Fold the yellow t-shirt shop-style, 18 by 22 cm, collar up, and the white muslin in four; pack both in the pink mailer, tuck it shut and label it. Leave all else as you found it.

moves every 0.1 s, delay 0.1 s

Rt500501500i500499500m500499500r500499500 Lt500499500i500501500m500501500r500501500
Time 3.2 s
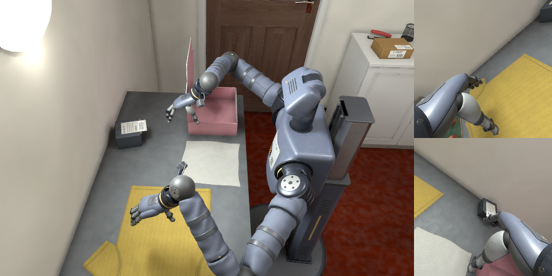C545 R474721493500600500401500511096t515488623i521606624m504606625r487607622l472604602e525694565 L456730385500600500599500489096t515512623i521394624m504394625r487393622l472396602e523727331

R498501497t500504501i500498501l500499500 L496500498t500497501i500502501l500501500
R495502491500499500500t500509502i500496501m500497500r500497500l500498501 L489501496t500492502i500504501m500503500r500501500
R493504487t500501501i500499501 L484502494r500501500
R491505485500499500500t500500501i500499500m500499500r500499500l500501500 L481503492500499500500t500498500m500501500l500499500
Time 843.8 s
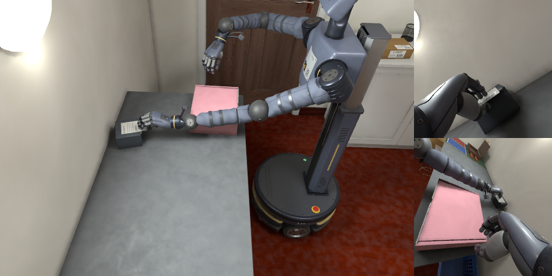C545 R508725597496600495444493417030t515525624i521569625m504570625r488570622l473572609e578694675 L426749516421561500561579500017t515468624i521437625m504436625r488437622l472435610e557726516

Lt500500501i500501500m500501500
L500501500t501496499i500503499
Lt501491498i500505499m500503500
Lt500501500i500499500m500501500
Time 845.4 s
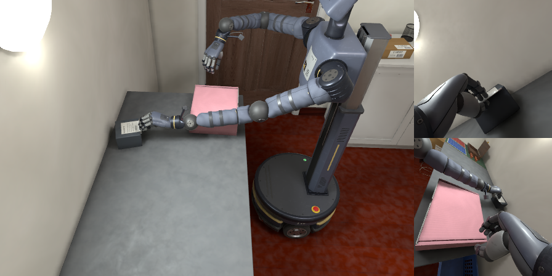C545 R508725597496600495444493417030t515525624i521569625m504570625r488570622l473572609e578694675 L426749516421561500561579500003t516460623i521442624m504441625r488443622l472442610e557726515

Lt500501501i499500500m500500501r500502500l500501500
Lt501490497i500505498m500502499l500502499
hold
Lt501490497i500505499m500503499r500502499l500501500
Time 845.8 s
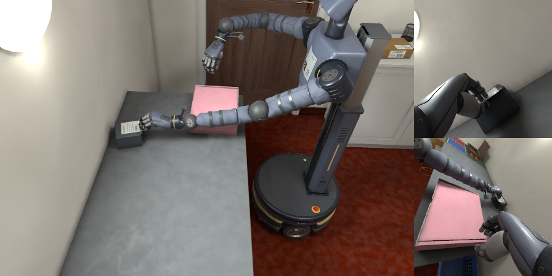C545 R509725597496600495444493417030t515525624i521569625m504570625r488570622l473572609e578694675 L426749516421561500561579500004t515461623i521442625m504442625r487445622l472444609e557726515

Li500505498m500504498r500504499
Lt501492497i499506498
Lt501491497i499507498m501505498
Lr501504498
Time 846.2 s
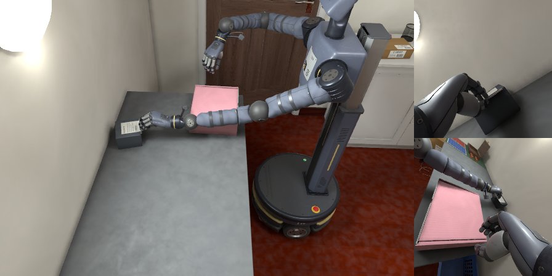C545 R509725597496600495444493417030t515525624i521569625m504570625r488570622l473572609e578694675 L426749516421561500561579500000t515458622i521443624m504443625r487446622l472444609e557726515

Li500507497
Lt501490496i500508497m500505498l500501500
L500501500
L500499500r500503499
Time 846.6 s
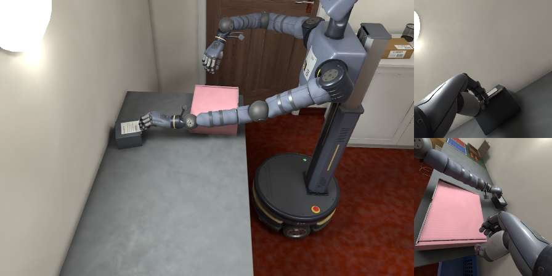C545 R509725597496600495444493417030t515525624i521569625m504570625r488570622l473572609e578694675 L426749516421561500561579500000t515457622i521444624m505444625r488447621l472445609e557726515

L500497500500500499500
L499495499
L499494499500500499500t501491497
L499493499m500503499
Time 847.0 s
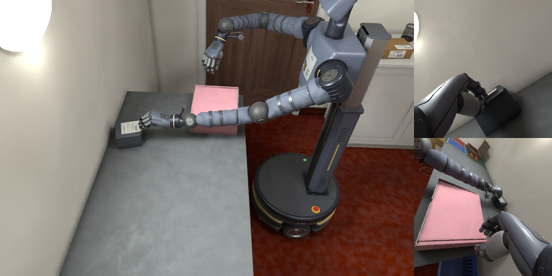C545 R508725597496600495444493417030t515525624i521569625m504570625r488570622l473572609e578694675 L426748516421562500562579499000t515457622i521444624m504445624r487448621l472445609e557726514

L499493500500500499500
L499493500
L499494500
L498494500500500499500
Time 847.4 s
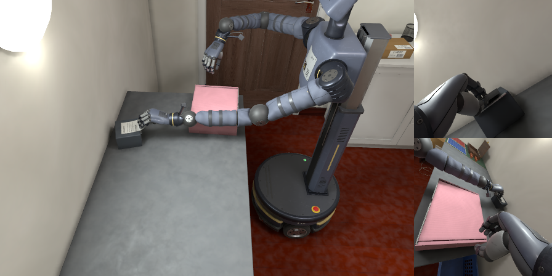C545 R508725597496600495444493417030t515525624i521569625m504570625r488570622l473572609e578694675 L425745516422563500563578499000t516456622i521444624m504445624r488450620l472445609e557727511

L498493499i500509497m500503499
L499493499
L498494499
L498494500501500499500
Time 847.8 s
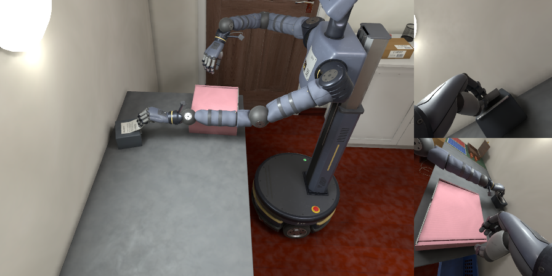C545 R508725597496600495444493417030t515525624i521569625m504570625r488570622l473572609e578694675 L425742516423564500564577499000t516456622i521445624m504446625r488450620l472445609e556727507

L498495500
L498495499t501491497m500504498l500501500
L498495499
L498494499499500499500
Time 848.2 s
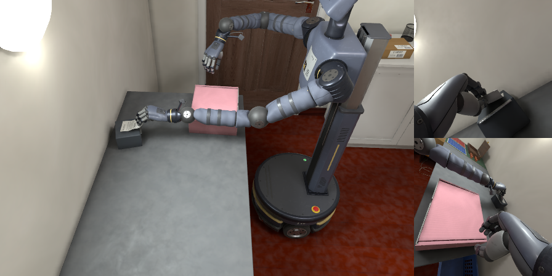C545 R508725597496600495444493417030t515525624i521569625m504570625r488570622l473572609e578694675 L424740516424564500564576500000t516456622i521445624m504445625r488450620l472446609e555725505

L498494500t500497499i499506498m501503499r500499501
L498494500
L498495499
L498495499500500499500t500495499r500501500l500501500
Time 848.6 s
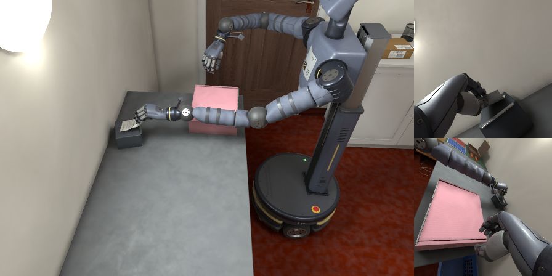C545 R508725597496600495444493417030t515525624i521569625m504570625r488570622l473572609e578694675 L423738516424565500565576500000t516456623i521445625m504445625r488449621l472446609e554724503

L499495500
L499494500
L498494499
L498494499t500494498i500506498m500504498l500501500
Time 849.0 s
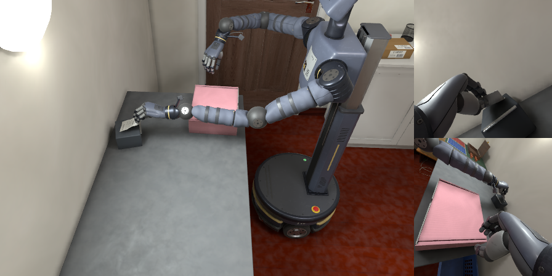C545 R508725597496600495444493417030t515525624i521569625m504570625r488570622l473572609e578694675 L422736515425566500566575500000t516457623i521446625m504445625r488450621l472447609e553723502

L498494500500500499500
L498494500
L499494500
L499494499
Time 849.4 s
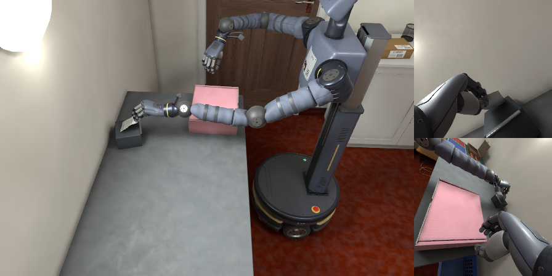C545 R508725597496600495444493417030t515525624i521569625m504570625r488570622l473572609e578694675 L421733515425566500566575500000t516456623i521446625m504446625r488450621l472448609e552721501

L498494499
L499495500
L500497500500500499500
hold
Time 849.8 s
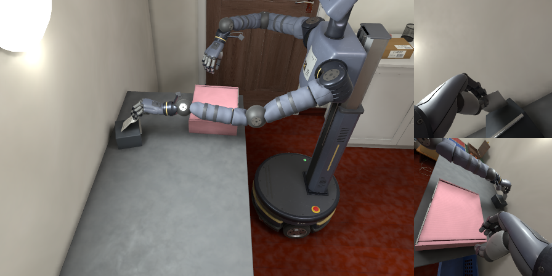C545 R508725597496600495444493417030t515525624i521569625m504570625r488570622l473572609e578694675 L421731515425566500566575500000t516457623i521446625m504446625r488450621l472448609e551720500

hold
hold
hold
hold
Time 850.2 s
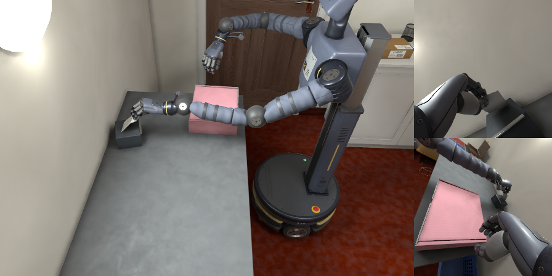C545 R508725597496600495444493417030t515525624i521569625m504570625r488570622l473572609e578694675 L421730515426567500567574500000t516457623i521446625m504446625r488450621l472448609e551719499

L499500501i499507497
hold
L500500501
hold
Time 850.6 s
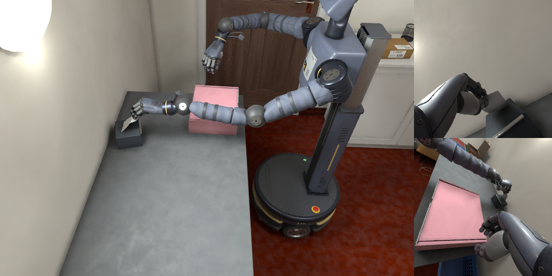C545 R508725597496600495444493417030t515525624i521569625m504570625r488570622l473572609e578694675 L420730515426567500567574500000t516457623i521446625m504446625r488450621l472448609e551719500

hold
L502498500
L503496501
L504494501
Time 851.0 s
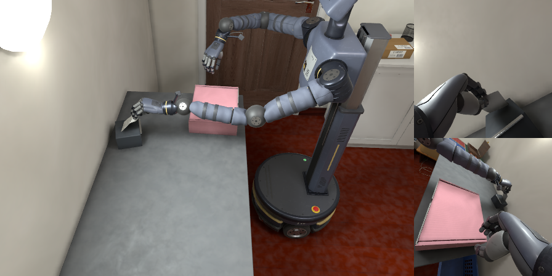C545 R508725597496600495444493417030t515525624i521569625m504570625r488570622l473572609e578694675 L421730515426567500567574500000t516457623i521446625m504446625r488450621l472448609e551720499

L505494502501501500500
L505494502
L504494502e502503493
L505494502e502503493
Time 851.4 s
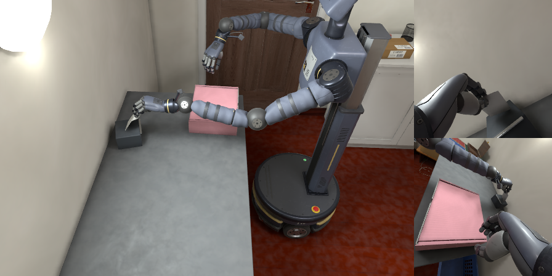C545 R508725597496600495444493417030t515525624i521569625m504570625r488570622l473572609e578694675 L423728516426567501567574500000t516457623i521446625m504446625r488450621l472448609e552721497

L505494502e502503495
L505494502e502503496
L505495502
L504495502
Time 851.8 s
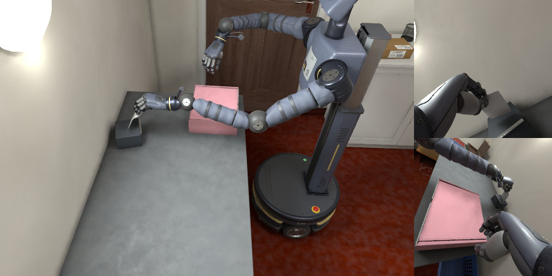C545 R508725597496600495444493417030t515525624i521569625m504570625r488570622l473572609e578694675 L425725517426567501567574500000t516457623i521446625m504446625r488450621l472448609e553723495

L503495501
L502497501
hold
hold
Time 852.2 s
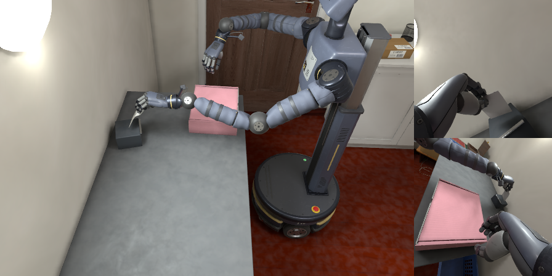C545 R508725597496600495444493417030t515525624i521569625m504570625r488570622l473572609e578694675 L426723518426567501567574500000t516457623i521446625m504446625r488450621l472448609e554724494

hold
L507499503501501501500
L514498506
L517499507
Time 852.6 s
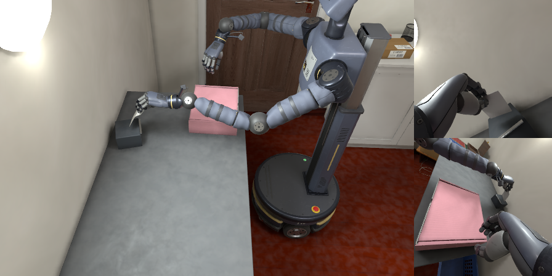C545 R508725597496600495444493417030t515525624i521569625m504570625r488570622l473572609e578694675 L427723519425567502567575500000t516457623i521446625m504446625r488450621l472448609e555725494

L518498508500501501500
L518499509501501501500
L518500509
L519499509501501501500
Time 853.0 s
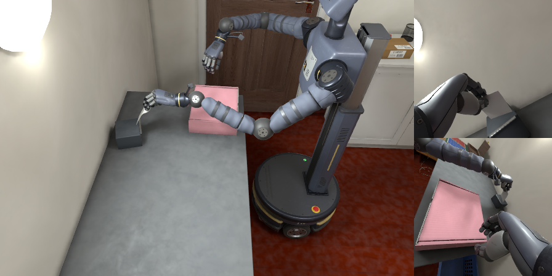C545 R508725597496600495444493417030t515525624i521569625m504570625r488570622l473572609e578695675 L435723522425566503566575500000t516457623i521446625m504446625r488450621l472448609e559731492

L520499509e510510491
L520499509501501501500e509506486
L520499510e508505486
L521500510501501500500e508506488
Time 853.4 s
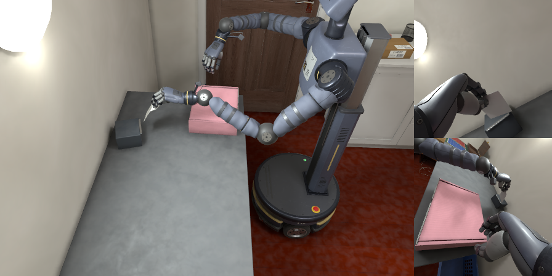C545 R508725597496600495444493417030t515525624i521569625m504570625r488570622l473572609e578694675 L443722526424565505565576500000t516457623i521446625m504446625r488450621l472448609e564736489

L521500511501501500500e510508492
L521499510501501501500
L522500511501501501500
L522500511501501501500
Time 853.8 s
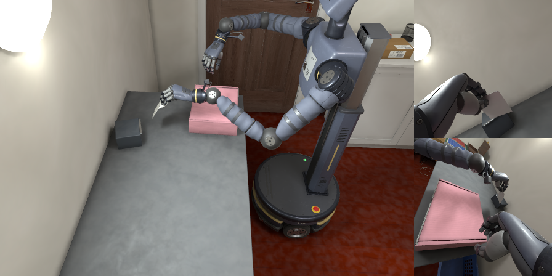C545 R508725597496600495444493417030t515525624i521569625m504570625r488570622l473572609e578694675 L453722531423564507564577500000t516457623i521446625m504446625r488450621l472448609e568739486

L522500511501501501500
L523500511501501501500
L523500511
L522500511501501501500e511507498
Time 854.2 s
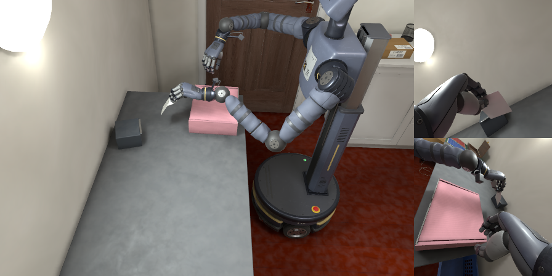C545 R508725597496600495444493417030t515525624i521569625m504570625r488570622l473572609e578694675 L463722536422562509563578501000t516457623i521446625m504446625r488450621l472448609e574744487

L522500510501502501500e509504493
L523501510e507503491
L523501510501501501500e508505495
L523501511
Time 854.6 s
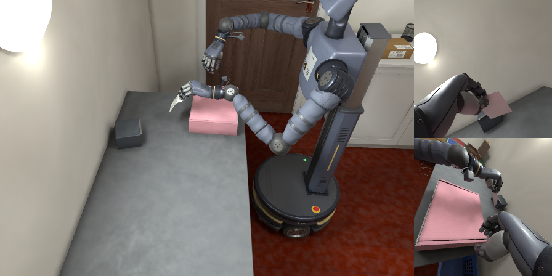C545 R508725597496600495444493417030t515525624i521569625m504570625r488570622l473572609e578694675 L473722541422561511562579500000t516457623i521446625m504446625r488450621l472448609e579747485

L522500511501501501500
L522501511
L522501511501501501500
L522501511e512506502
